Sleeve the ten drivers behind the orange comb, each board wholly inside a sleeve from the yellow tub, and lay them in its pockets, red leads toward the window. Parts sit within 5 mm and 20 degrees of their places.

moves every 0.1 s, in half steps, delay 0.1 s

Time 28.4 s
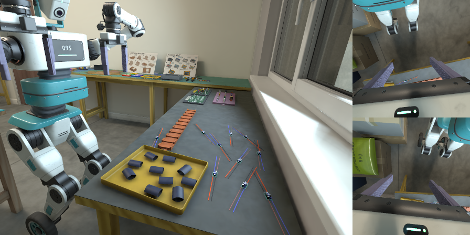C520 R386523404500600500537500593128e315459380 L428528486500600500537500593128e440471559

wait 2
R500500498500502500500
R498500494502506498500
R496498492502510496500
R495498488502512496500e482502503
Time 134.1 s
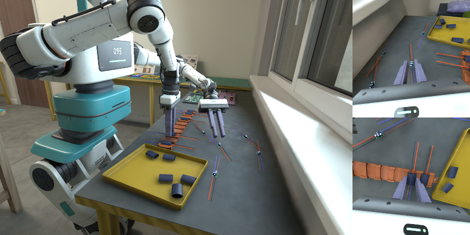C520 R496584438500600500472500404030e480477376 L548583432512564424401500485022e499519542

hold
hold
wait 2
R500502500 L502504496
R498506500 L502508492
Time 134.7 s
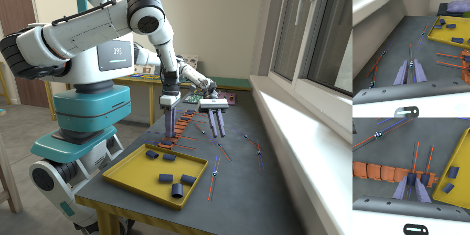C520 R496585438500600500472500404030e481477376 L548582431512564424401500485022e499519542

R498512500 L503518486
R498516498 L503524484
R500516498 L503524486500502500500
R500512500e504514498 L502518494
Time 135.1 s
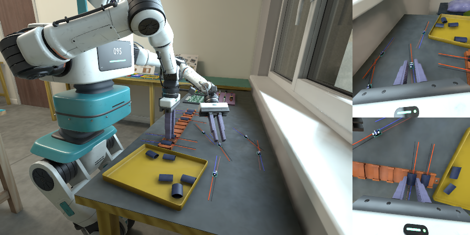C520 R496587438500600500472500404030e481478377 L548587428511564424401500485022e501521540

R502506500e504514492 L500508498
R500502500e504514490 L500504500
hold
hold
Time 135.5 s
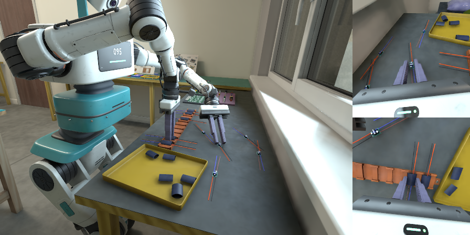C520 R496589438500600500472500404030e482481376 L549588428511564424401500486022e501522539

hold
R500500500500500500506 L500498500500500500487
hold
L500500500
hold
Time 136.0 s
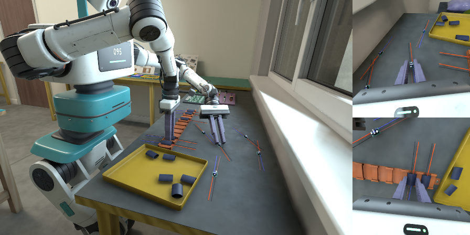C520 R496589438500600500472500404030e482481376 L549588428511564424401500486011e501522539

hold
hold
L500500500500500500497
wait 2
R500494500 L500494500
R500486500 L500482500
R500474498 L500458500
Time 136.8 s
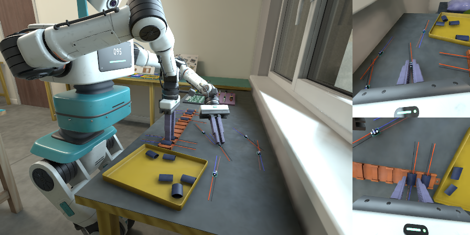C520 R496588438500600500472500404036e482481375 L549588428511564424401500486011e501522539

R500468494 L498438500
R499470478500498500500 L490432498500502500500
R498478454500494500500 L472438495502506500500
R500490420500490500500 L440456489506512500500e495470512
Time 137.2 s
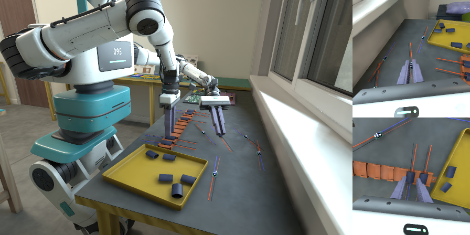C520 R496582436500600500473500404036e480478372 L548576428511564424401500486011e501517541

R499498392500488500503 L409476486508516500500e496472510
R498500374500486500500 L387490481508522502500
R496500366498486502500 L379498480508524502500
R496502364498486502500 L393500483508520500500
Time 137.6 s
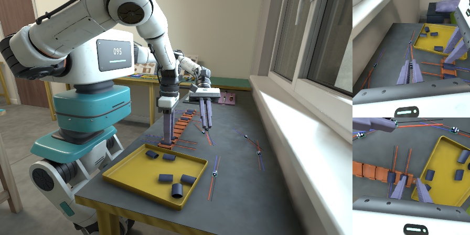C520 R495581414501600501481501402036e475474352 L530570425502568427400500498011e500512543

R496502366498486500500 L414500488506516500500
R496506376500486500500 L444500491504512500500
R497508390500488502500 L470500495502508500500
R498510414498492502500e453528438 L488500497
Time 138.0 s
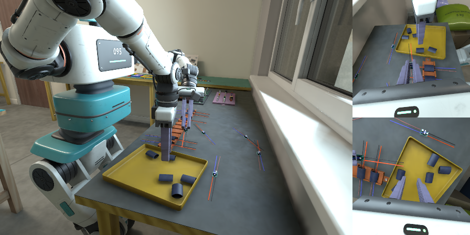C520 R494581385500600501492501400039e462475328 L511570422493572431401500510011e501511542

R499508440498494500500e466526456
R500506464498496500500e481516477 L500500500500500502500
R501502484e493514488
R500502494
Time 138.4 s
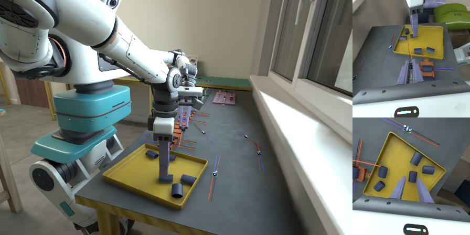C520 R494583371500600501497501400039e454480318 L509570422492572431401500512011e501512542

hold
hold
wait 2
R502502500
R502508500
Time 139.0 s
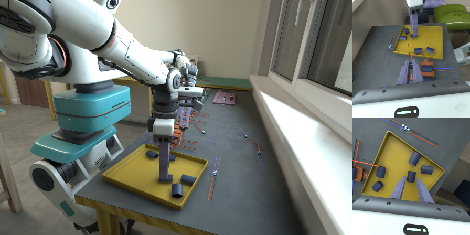C520 R494583370500600500497500400039e454482317 L509570422492572431401500512011e501511542

R500518500
R500524502
R500522502
R500518500e502522494
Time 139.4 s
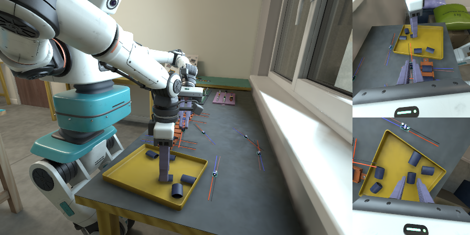C520 R494587370500600500497500400039e455483317 L509570422492572431401500512011e501511542

Re498522492
hold
R500500500e498508496
R500500500500500500489
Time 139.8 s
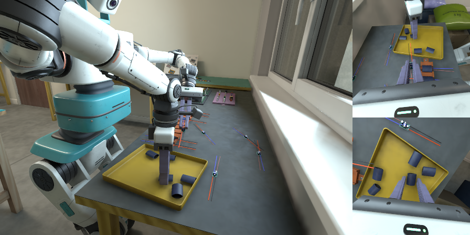C520 R494589370500600500497500400039e455487316 L509570422492572431401500512011e501512542

hold
hold
hold
hold
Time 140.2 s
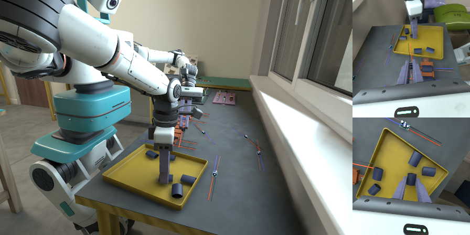C520 R494589370500600500497500400030e455488316 L509570422492572431401500512011e501512542

hold
R500494500500500500497
R500484500
R500468500
R500456502500496500500
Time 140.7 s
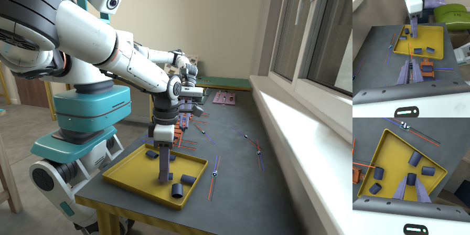C520 R494587370500600500497500400030e454487316 L509570422492572431401500512011e501512542

R502456504500488500500
R508464506500478498500
R511480513500456496500
R517492521500436496500
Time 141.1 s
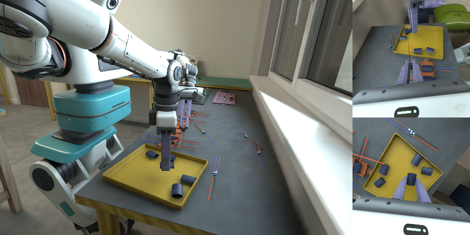C520 R495578371501600500511500401030e452483315 L509570422492572431401500512011e501512542

R519500525502424496500e517504513
R521500527502418494500e516506511
R521500527504414494500e514508509
R523500527506414496500
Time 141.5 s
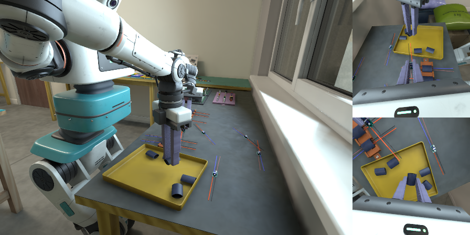C520 R499578377504600503564500423030e455484317 L509570422492572431401500512011e501512542

R521500525506420496500
R517502523504428496500
R513500519504442498500
R511500515504456498500
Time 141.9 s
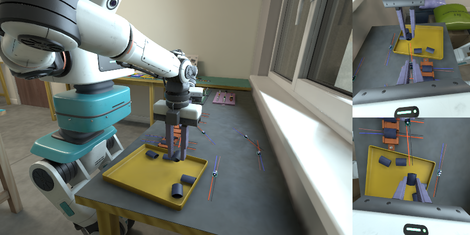C520 R504578382503600509596500471030e458487319 L509570422492572431401500512011e501512542

R508500508502472498500
R504500504500486500500
hold
R500500500
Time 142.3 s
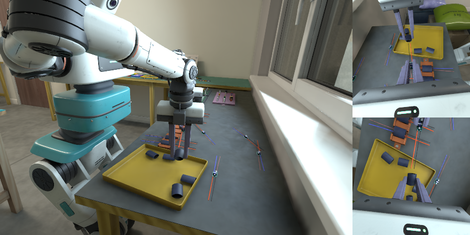C520 R505578384501599510599500489030e460489320 L509570422492572431401500512011e501512542

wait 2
B500500501
B500500510
B500500526
R500500502 L502500502 B500500543
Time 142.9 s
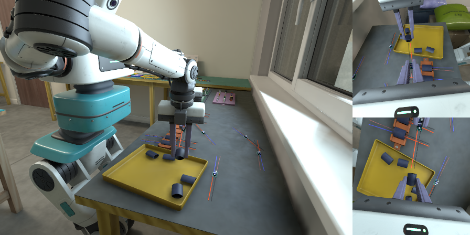C520 R506578385501599510600500491030e461489320 L509570424493572431400500510011e500512543

B500500555
R500500502 L500500502 B500500561
B500500560
B500500552
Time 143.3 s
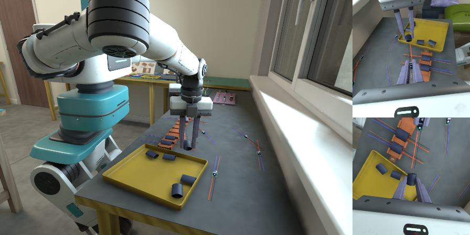C520 R513578402499599510600500507030e479489329 L510570440505572431400500493011e482512555

B500500539
B500500521
L500500498
R500500498
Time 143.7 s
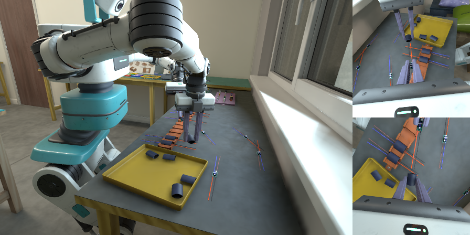C520 R516578412498600510598500517030e492489338 L509570450512572431402500483011e467512562

hold
hold
hold
R500500502 L502502498
R498500508 L504502492
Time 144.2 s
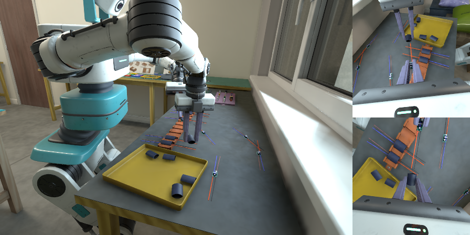C520 R516578412498599510599500517030e491489338 L509570450512572431401500483011e467512562

R497498518 L505504482
R495498530 L505504472
R494498538 L506504462
R492496542 L508504458
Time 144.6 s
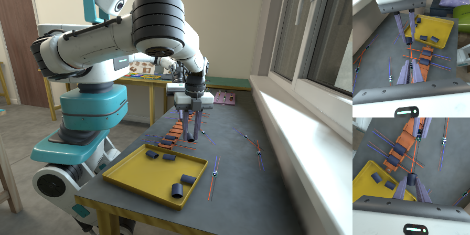C520 R515577416498599510599500517030e493489341 L510570446511572431401500483011e471512560

R492496538 L506506462
R495498532 L503508470
R497498520 L503506480
R500498510 L502504490
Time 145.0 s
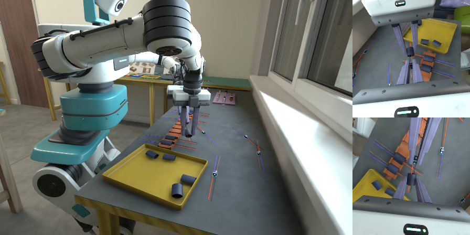C520 R514577424498600510599500517030e496488348 L512572438511572431401500483011e478514554

R500500504 L500502496
hold
hold
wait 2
L500500496
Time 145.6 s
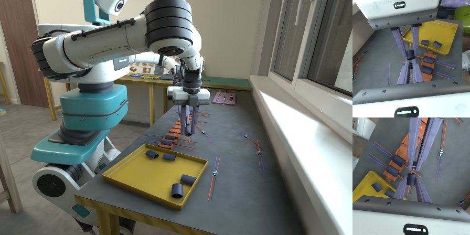C520 R514577425498599510599500517030e496488349 L512572436512572431401500483011e479514553

L500502492
L503502484
L503502480
L503502482
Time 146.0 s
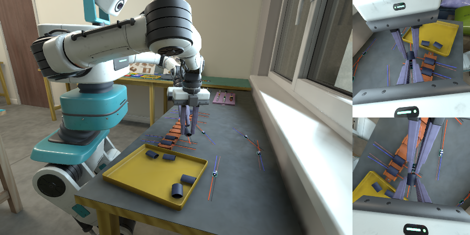C520 R514577425498599510599500517030e496489349 L512573434511572431401500483011e480515551

L503502488
hold
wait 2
L500500500500500500505
hold
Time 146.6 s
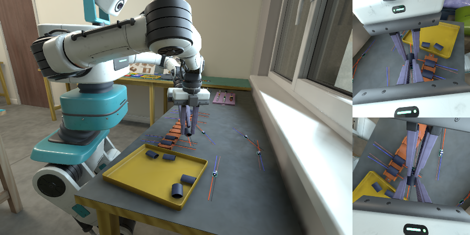C520 R514577425498599510599500517030e496489349 L513573432512572431401500483011e482515549

hold
hold
hold
hold
L500500504
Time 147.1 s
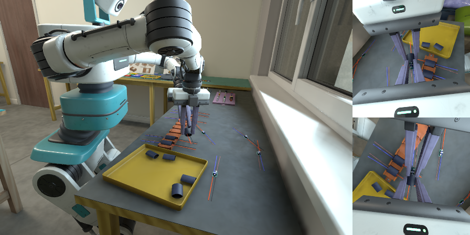C520 R514577425498599510599500517030e496489349 L513573432512572431401500483016e482515549

L497498514
L495504528
L492512540e471496529
L492516538e473496525
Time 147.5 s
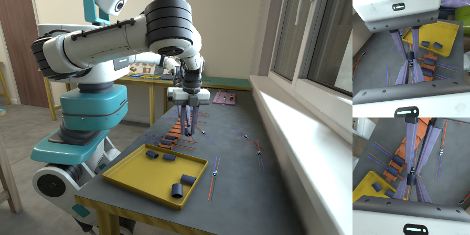C520 R514577425498599510599500517030e496489349 L512573435512572431401500483016e480515552

L497514524
L500508510
L500504502
hold
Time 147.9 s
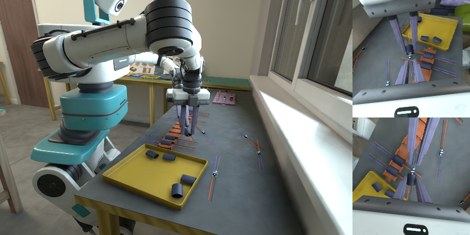C520 R514577425498599510599500517030e496489349 L511576440512572431401500483016e476515556

L500500500500500500492
hold
hold
hold
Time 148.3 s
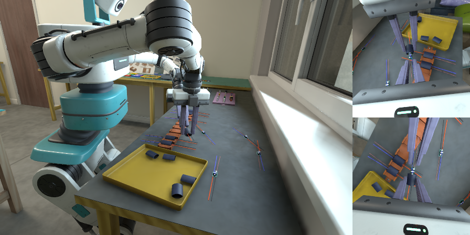C520 R514577425498599510599500517030e496489349 L511576440512572431401500483006e476515556

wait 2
L500500498
L500498496
L503494488
L505492478
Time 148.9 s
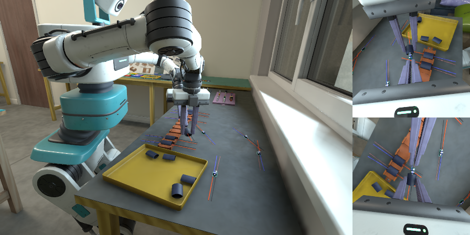C520 R514577425498599510599500517030e496488349 L511576440512572431401500483005e476515555

L505494474
L503498476
L503500480
L503500488
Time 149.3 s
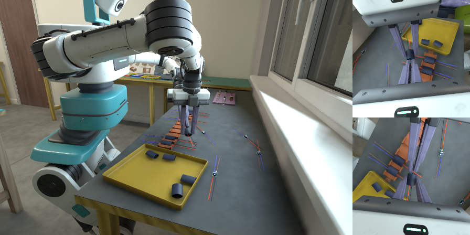C520 R514577425498599510599500517030e496488349 L512575435511572431401500483005e480515552

L502500496500500500512
hold
L500500500
hold
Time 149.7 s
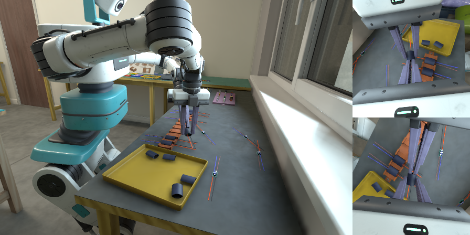C520 R514577425498599510599500517030e496488349 L512575434511572431401500483005e481515550

hold
hold
hold
hold
L498490506
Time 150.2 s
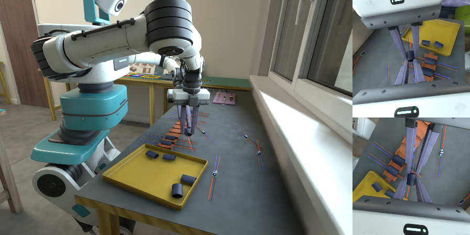C520 R514577425498599510599500517030e496488349 L512575434511572431401500483017e481515550

L497478516
R498500504500496500500 L495466532
R496500510498488500500 L494464544500500500505
R489500524496470498500 L504476550498498500500
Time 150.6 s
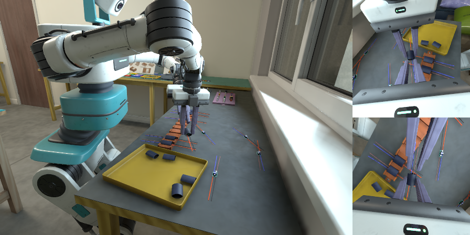C520 R513577426498599510598500519030e496489349 L511569439512572431401500483017e478513554

R480500537496452498500 L518492551496496500500
R476500553496434498500 L544500554494494500500
R471500561494422496500e517498573 L567504557492492498500
R469500563494418496500 L575520557492490498500
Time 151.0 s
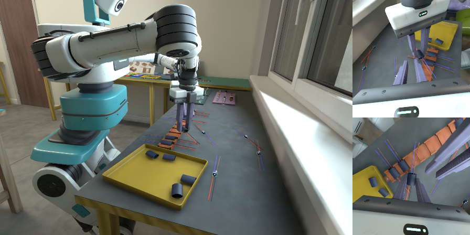C520 R509577435497600505582500557030e499490358 L518567450515569429402500479022e469512561

R471500561496422496500 L574534555492488498500
R476508551498434496500 L560550543494490498500
R480516539498448496500 L543558530496494498500e500522496
R487528525498464496500 L523550515498496498500e502516496
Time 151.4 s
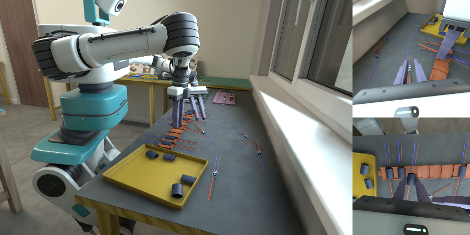C520 R503578447498600501541500591030e502490373 L532576461521565427404500472022e466517562

R493534516500480498500 L508534506e502512496
R496528508502492500500 L500518502e500508498
R500518502 L502506500500500500500
R500510500 L500502500
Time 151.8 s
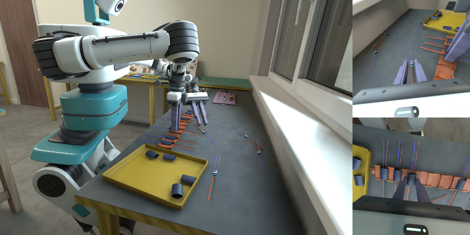C520 R502584450500600500528500596030e502494378 L534582462522564427404500471022e466520562

R500502500500500500500
hold
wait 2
R500504498 L502502496
R500506498 L504508490
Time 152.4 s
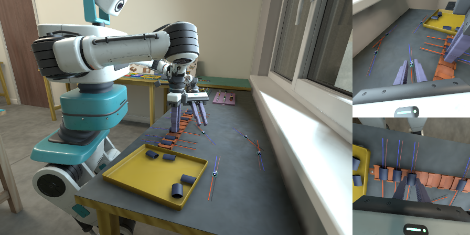C520 R502585450500600500527500596030e503495378 L534583462522564427404500471022e466520561

R500512498 L505518482
R500516496 L505524478
R500516498 L505524484
R500512498 L502518492
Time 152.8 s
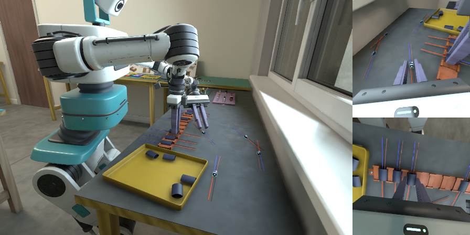C520 R502587450500600500527500596030e503496378 L535586459522564427404500471022e469522559

L500510498
R500502500
hold
R500500500500500500506 L500500500500500500486
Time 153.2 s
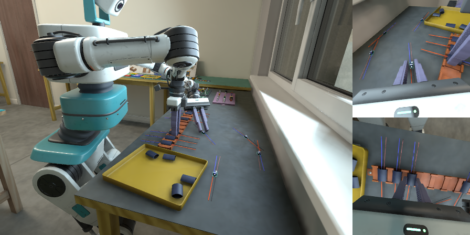C520 R502589449500600500528500596030e503497378 L536588458522564427404500471022e470523558

hold
hold
hold
hold
hold
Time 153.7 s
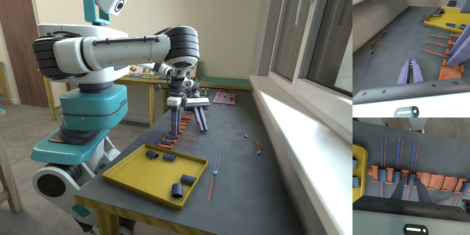C520 R502589449500600500528500596036e503497378 L536588458522564427404500471010e470523558

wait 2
R500494500 L500492500
R500488500 L500480500
R500476500 L500458500
R500466496 L498440500
R503470478 L488432497502502500500e495462512
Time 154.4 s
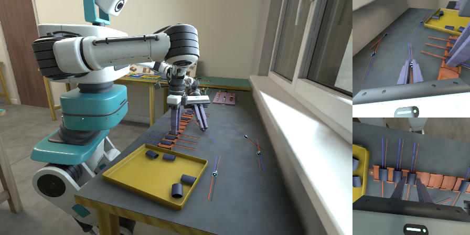C520 R502586449500600500528500596036e503495378 L536584458522564427404500471010e470521559

R506480454 L474438491502504500500
R512490420500502500500e491482426 L449456482506508502500
R517496393498504500503 L423476474508510502500
R520500375498504500500 L411492472510512502500
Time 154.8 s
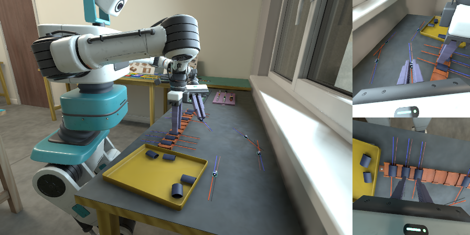C520 R503581439500600500528499596036e502491367 L529571456519566428403500474010e468514561

R520500367500504500500 L415498472510510502500
R520500365500504500500 L437500477508508502500
R520502365498504502500e439498389 L459500486504506502500
R520502367498504502500e431500399 L480500493
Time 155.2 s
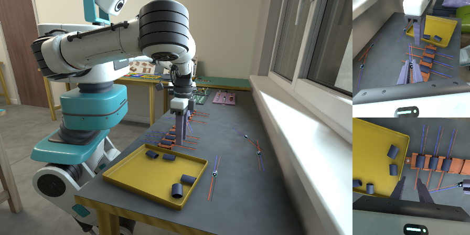C520 R507581411500600501531499595039e493491340 L512570450514571431402501481010e467511562

R520504369498504500500e426508409 L492500498500502502500
R520506379498504500500
R517508395498504500500
R514508421498504500500
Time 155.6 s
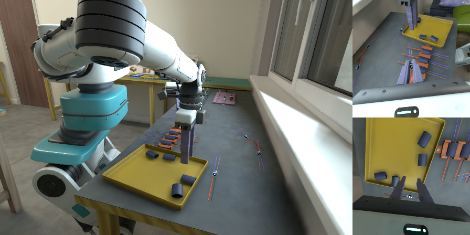C520 R512582383500600501534499594039e477493319 L509570449512572431402500483010e467512562

R508508446
R503506470
R503502486
hold
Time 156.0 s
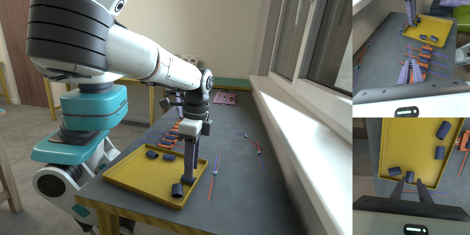C520 R514583370500600501535499594039e469495313 L509570449512572431402499483010e468512562

hold
hold
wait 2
R500504500
R498508500500502500500
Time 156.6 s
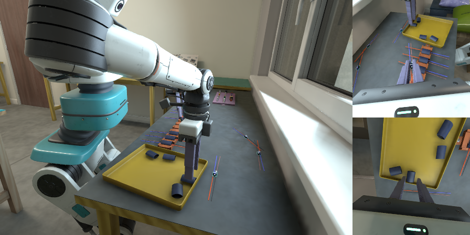C520 R514583369500600500535500594039e469495313 L509570450512572431402499483010e468512562

R498518500
R498524498
R500522498
R500518500500502500500
